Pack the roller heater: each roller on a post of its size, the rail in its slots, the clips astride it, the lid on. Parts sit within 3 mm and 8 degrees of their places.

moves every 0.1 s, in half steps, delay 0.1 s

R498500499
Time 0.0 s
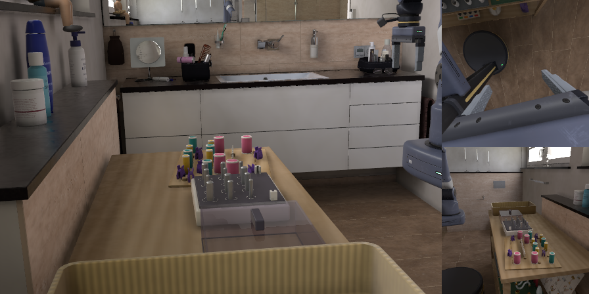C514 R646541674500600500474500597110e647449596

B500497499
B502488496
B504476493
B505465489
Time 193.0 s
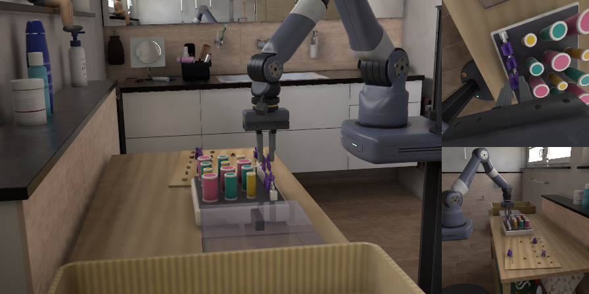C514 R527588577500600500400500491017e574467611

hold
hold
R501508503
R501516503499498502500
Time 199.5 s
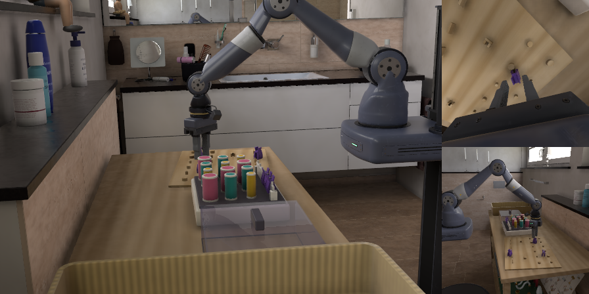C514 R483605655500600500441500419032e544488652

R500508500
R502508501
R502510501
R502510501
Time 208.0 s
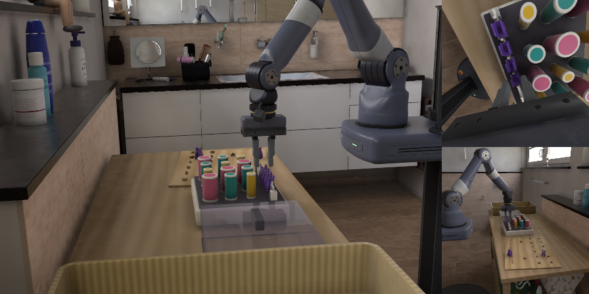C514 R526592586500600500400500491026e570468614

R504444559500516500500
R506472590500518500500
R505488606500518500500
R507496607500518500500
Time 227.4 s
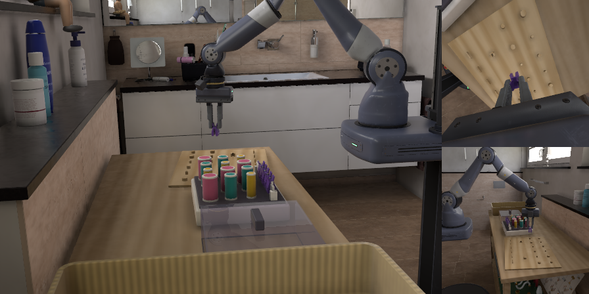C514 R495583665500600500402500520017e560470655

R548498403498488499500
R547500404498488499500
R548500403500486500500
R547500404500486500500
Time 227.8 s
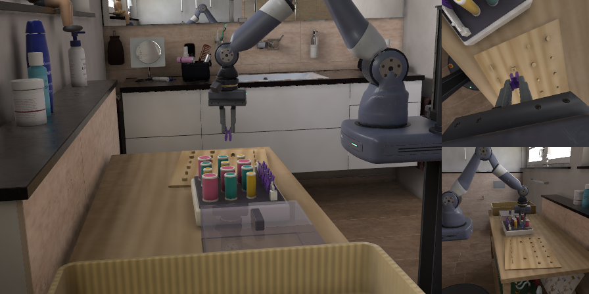C514 R505583643500600500401500510017e565465645

R547500404498486499500
R547500404498486499500
R547500404498488499500
R544502409500488500500
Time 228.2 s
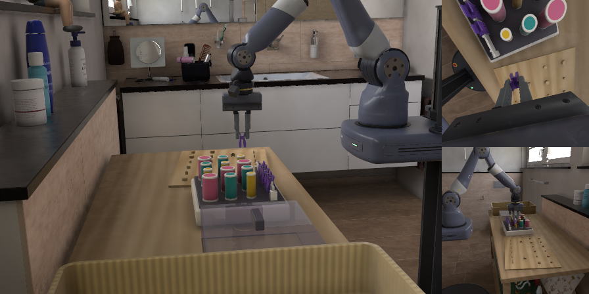C514 R515583622500600500400500500017e571462635

R540504419500488500500
R530506439498492499500
R520506463498496499500
R510508483
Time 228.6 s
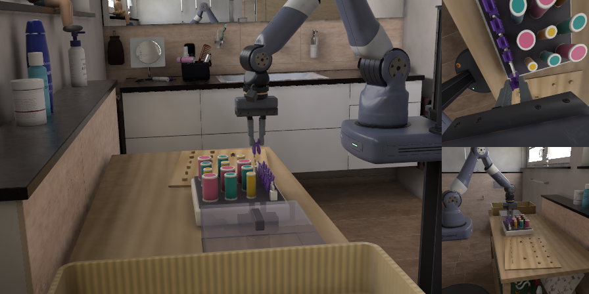C514 R523584604500600501400500492017e574461626

R503510495
R502512501
R501510503
hold
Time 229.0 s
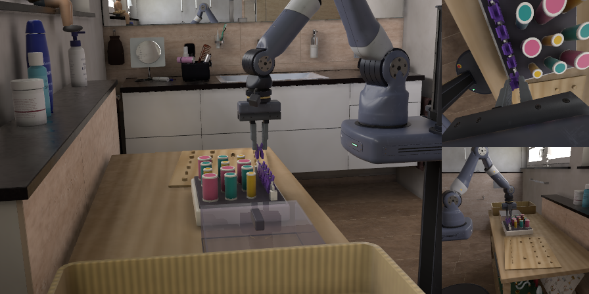C514 R524587602500600500400500491017e573462624

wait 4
R501500503
hold
R501500503
hold
hold
R502508501
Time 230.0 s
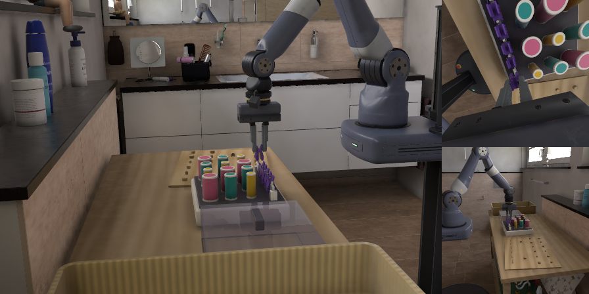C514 R524588602500600500400500491017e573463624

R500516500
R500520500
R501520503
R501524503
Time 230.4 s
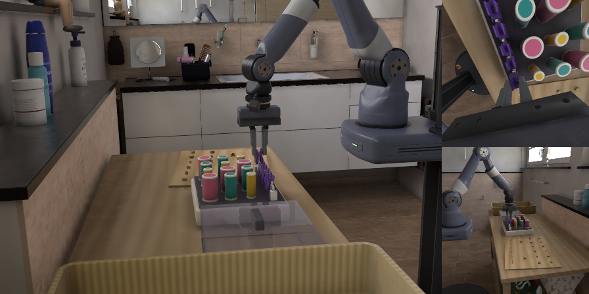C514 R524591602500600500400500491017e571464624

R502528501
R502526501
R502518501
hold
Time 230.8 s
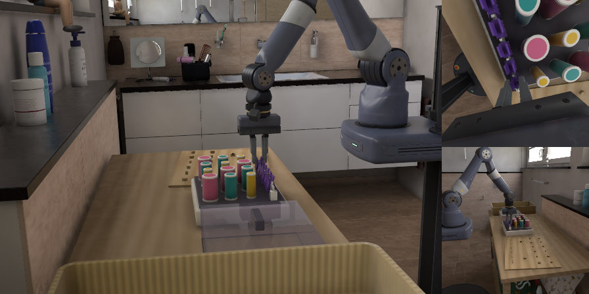C514 R524597602500600500400500491017e567467622

R502502501
hold
hold
hold
R502500501
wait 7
R502498501500500500510
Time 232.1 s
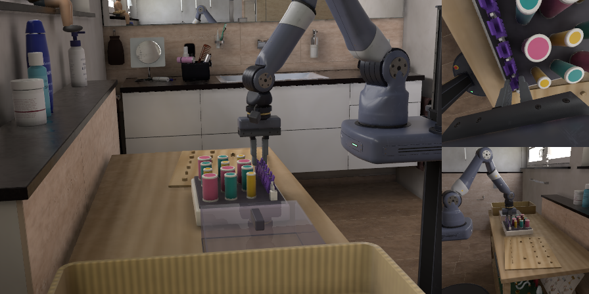C514 R524597602500600500400500491017e567468622

R502498501500500500509
hold
hold
hold
hold
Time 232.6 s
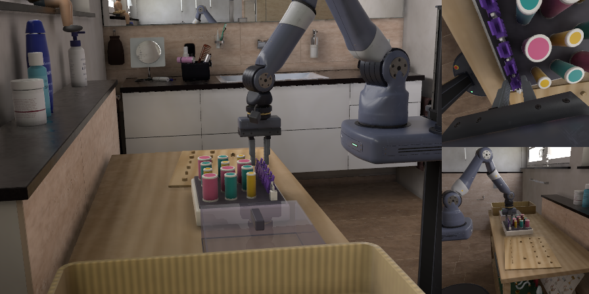C514 R524597602500600500400500491026e567468622

R499484502
R500464500
R499442490
R497430475500500500510
R492444444
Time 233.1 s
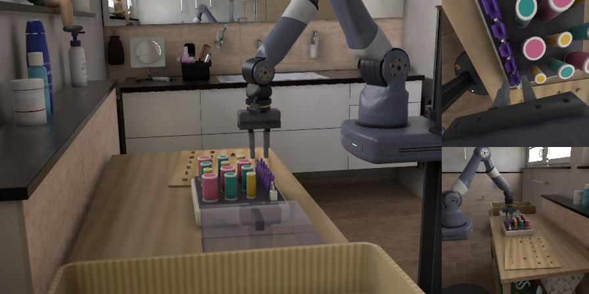C514 R524590601500600500400500491026e571464623

R487470417
R484490403
R484496399497502501500
R484498399
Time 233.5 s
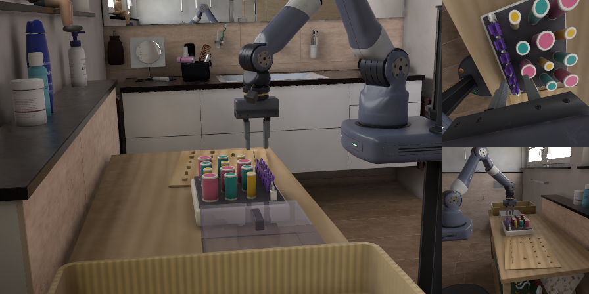C514 R521582585500600501400500491036e573465617

R486498400
R485500402500500500500
R484500399
R485502402500502500500
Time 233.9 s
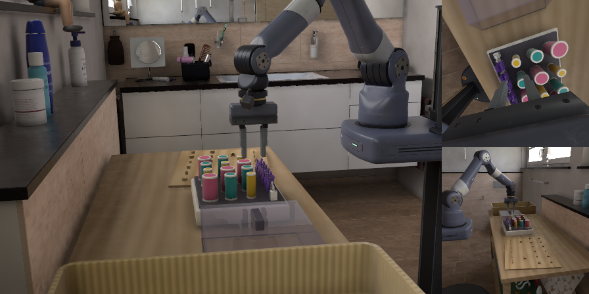C514 R518582563500600500400500492036e571472606

R486504405
R485506409
R487508417
R491514438
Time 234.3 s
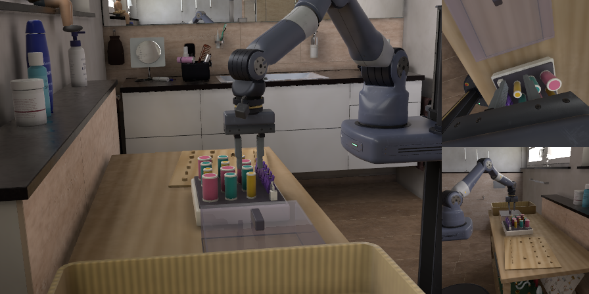C514 R515583542500600501400500493036e568484594

R495516462
R498510485
hold
R502498501
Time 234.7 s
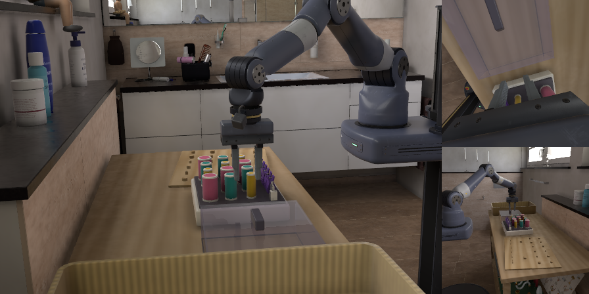C514 R513586532500600501400500493036e566493588

hold
B500501500
B500509500
B501523500
B501538500
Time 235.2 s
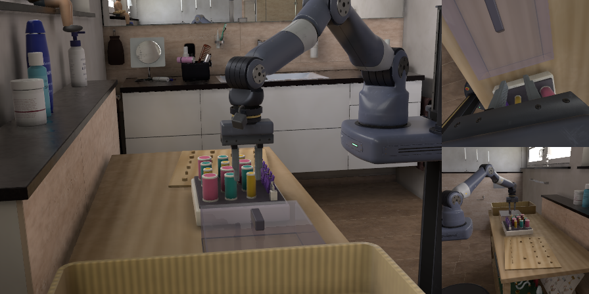C514 R513586531500600500400500493036e566493587

B501550500
B501554500
B501552500
B501545500
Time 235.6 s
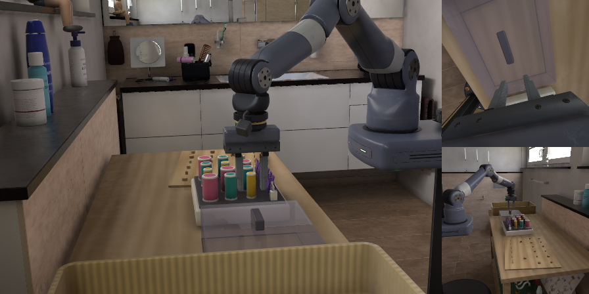C514 R515586511500600500400500493036e568493567

B501533500
B501518500
hold
hold
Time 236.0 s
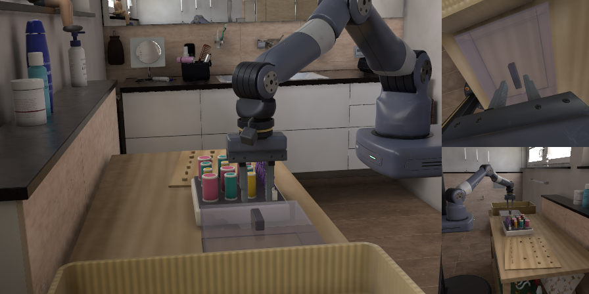C514 R516586496500600501400500493036e569492553

hold
hold
hold
hold
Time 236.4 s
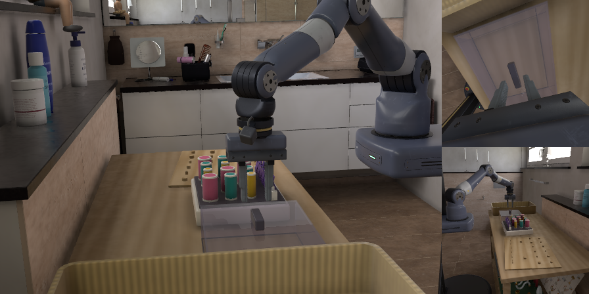C514 R516586496500600500400500493036e569493553

hold
R504506505
R506512506
R506514506
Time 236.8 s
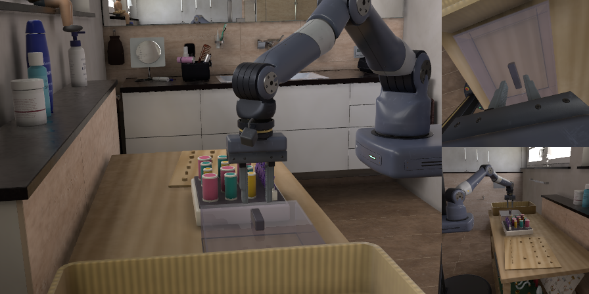C514 R516587497500600500400500493036e569493553

R503512502
R502510501
R502510501
hold
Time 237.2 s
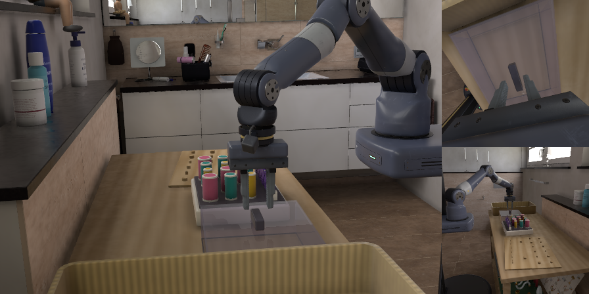C514 R517590497500600500400500493036e569494552

R501500503
hold
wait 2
R501502503
R501506505
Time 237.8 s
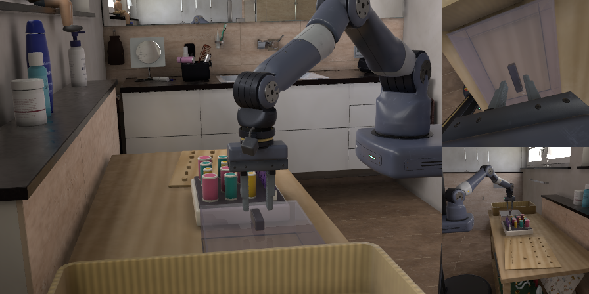C514 R516591497500600500400500493036e568494552

R501510505
R500510504
R501510503
R501508503
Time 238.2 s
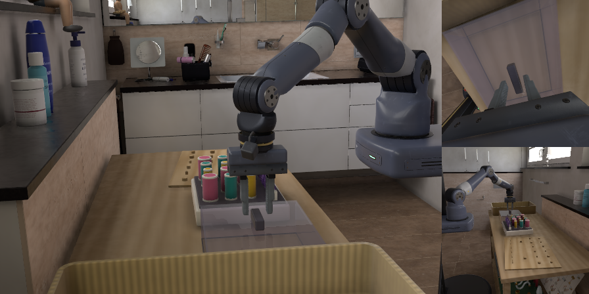C514 R516593497500600500400500493036e568495552

R503510502
R502510501
R502510501
R501508503
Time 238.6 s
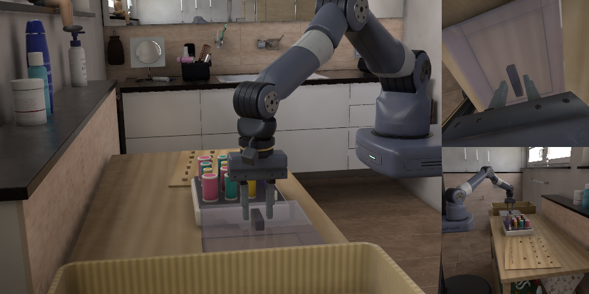C514 R516596497500600500400500493036e567496552

R501508503
R501506503
R502504501
hold
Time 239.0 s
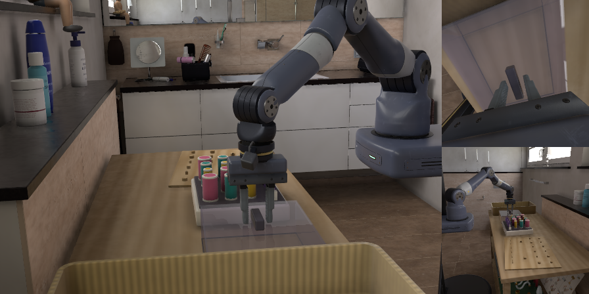C514 R516598497500600500400500493036e567497551

hold
R501498503499500502464
hold
hold
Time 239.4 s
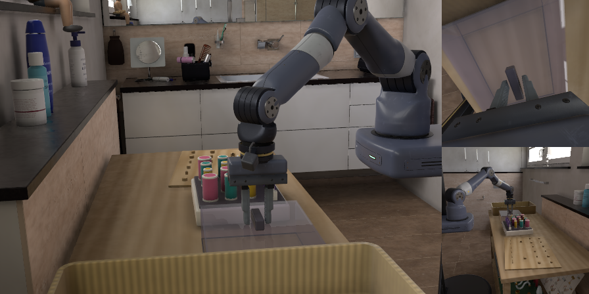C514 R516598497499600500400499493027e567497551

hold
R502496501
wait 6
R502494504
hold
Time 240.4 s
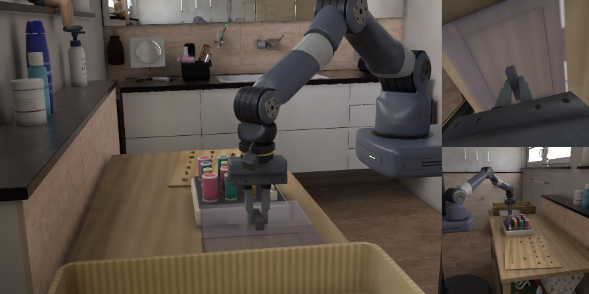C514 R516598497500600500400500493018e567497551

hold
hold
R502476501
R501450503
R499422509
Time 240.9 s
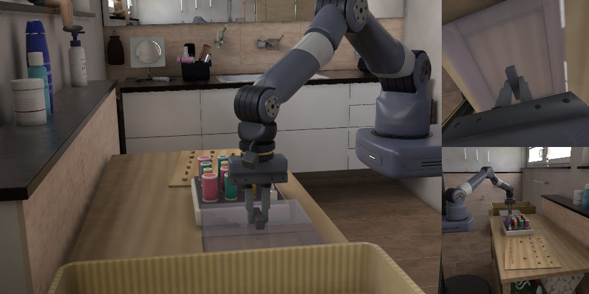C514 R516597498500600500400500493018e567496552

R499404521
R498398541
R497410562
R495428581
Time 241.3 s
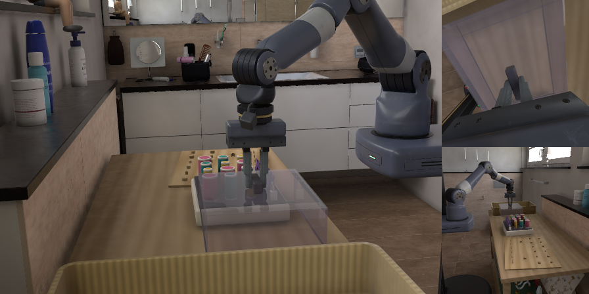C514 R516578502499600500400499493018e571485558

R492444598
R492464605
R490476609
R491486611
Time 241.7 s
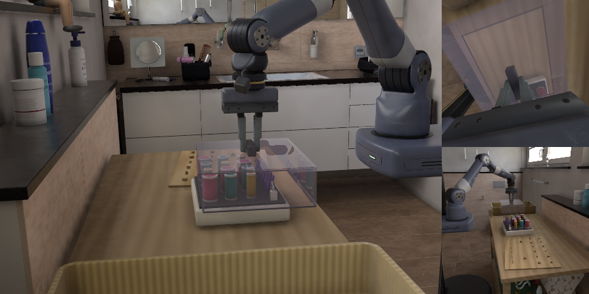C514 R514566522499600500400499493018e574472571

R491492614
R491496611
R491498614503498499500
R491498611
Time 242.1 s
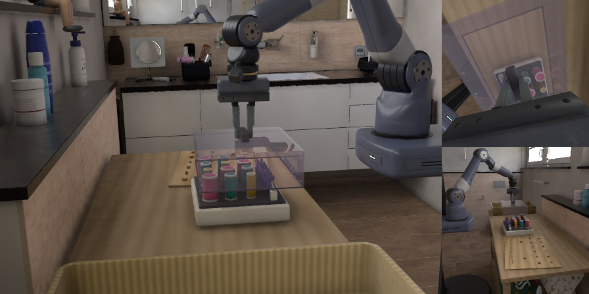C514 R511565545499600500400499493018e576464583

R492498610500500500500
R492498605
R492498594
R494500567
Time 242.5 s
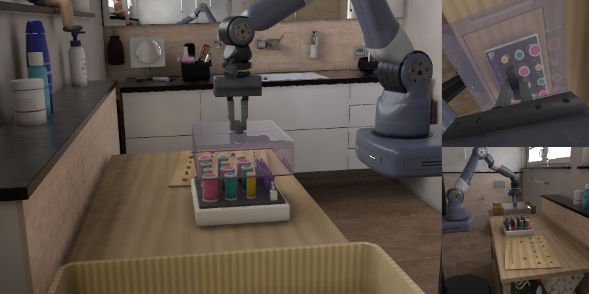C514 R509565569500600500400500492018e577461594

R497500543
R501502522
R502502508
R502504501
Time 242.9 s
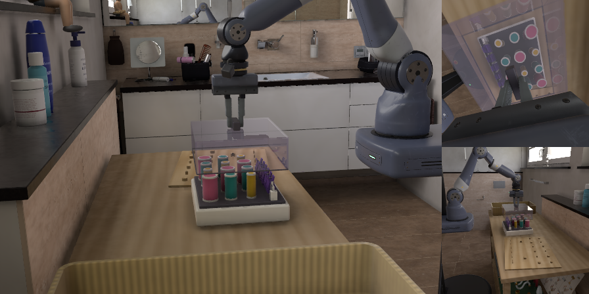C514 R508566580500600500400500492018e576460598

hold
R502500501
hold
hold
hold
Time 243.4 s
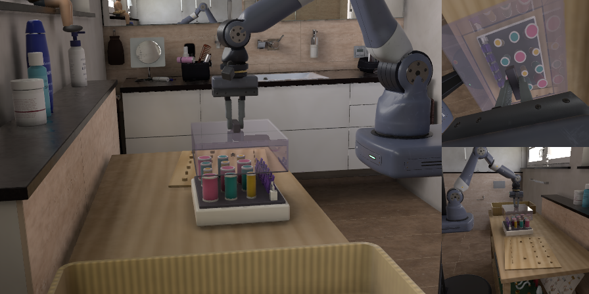C514 R508567580500600500400500492018e576460598

hold
hold
R503500499
hold
R502498501
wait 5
R499506502
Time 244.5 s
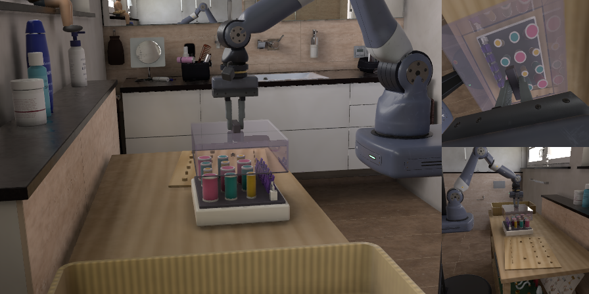C514 R508567580500600500400500492018e576460598

R499518502
R499532502
R502542501500498500500
R502546501
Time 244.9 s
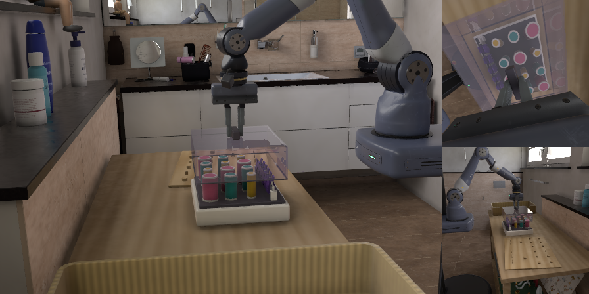C514 R507573580500600500400500492018e573462597

R502544501
R503540502
R503534502
R502524501
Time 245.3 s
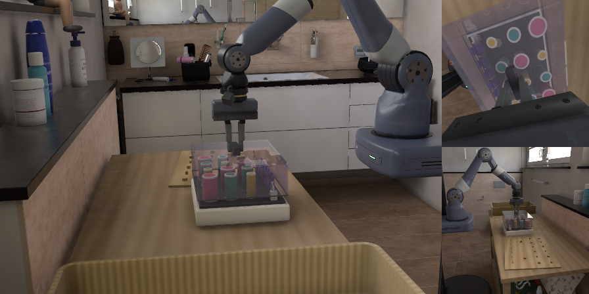C514 R507582580500600500400500491018e568466596

R502516501
R502510501
R502510501
R502506501
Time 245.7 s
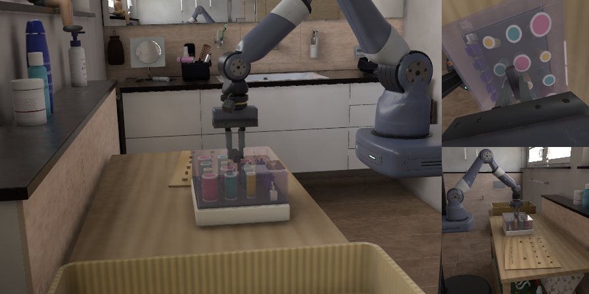C514 R507587580500600500400500491018e566468595

hold
hold
R502498501
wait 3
R502498501500500500518
hold
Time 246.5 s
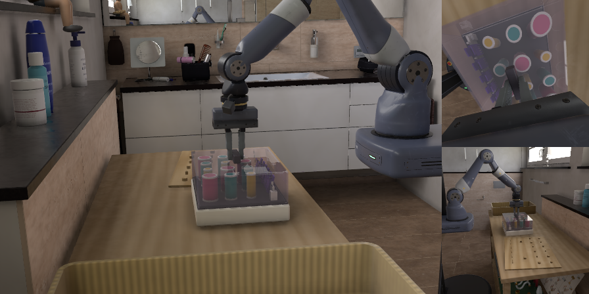C514 R507587580500600500400500491018e566468595

hold
hold
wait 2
R501486503
R501470503
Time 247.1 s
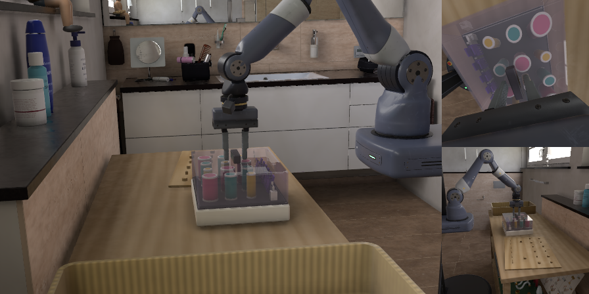C514 R507587579500600500400500491036e566468595

R502446501
R504428500499500502534
R516416505
R531418510
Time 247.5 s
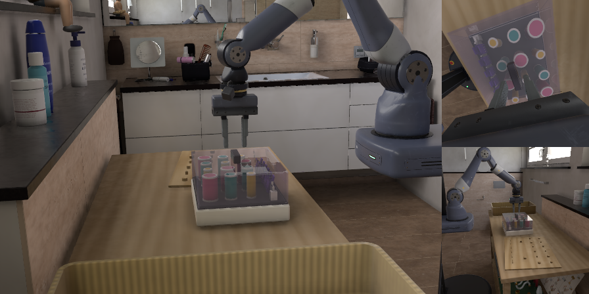C514 R507576579499600500400499491038e571464597

R550438514
R561464516
R553484513
R539494510
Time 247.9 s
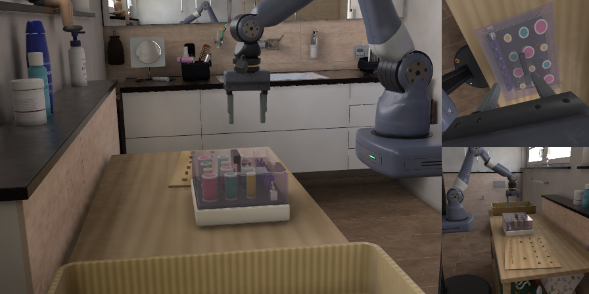C514 R517563582499600500400499491070e584455600

R520498505501500498500
hold
hold
hold
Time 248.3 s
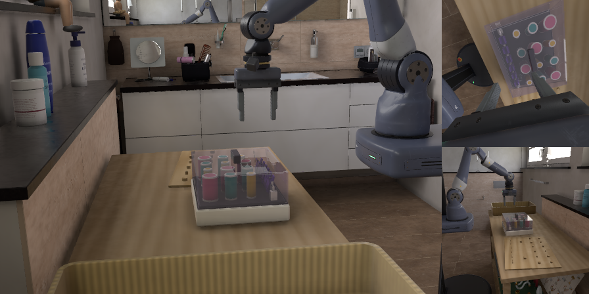C514 R522562583499600500400499491070e588453601

hold
hold
hold
hold
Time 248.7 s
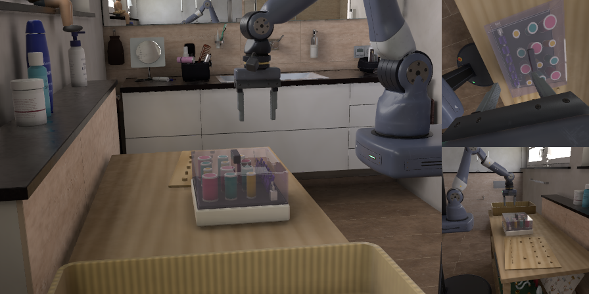C514 R522562583500600500400500491070e588453601

hold
hold
hold
hold
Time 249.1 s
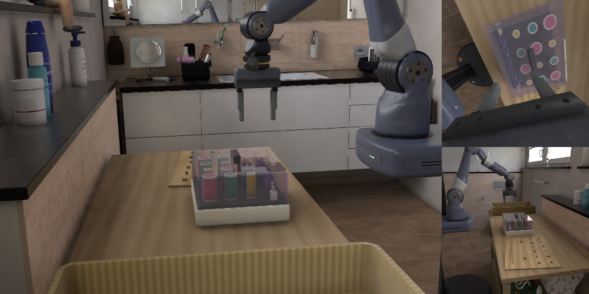C514 R522562583500600500400500491070e588453601

done
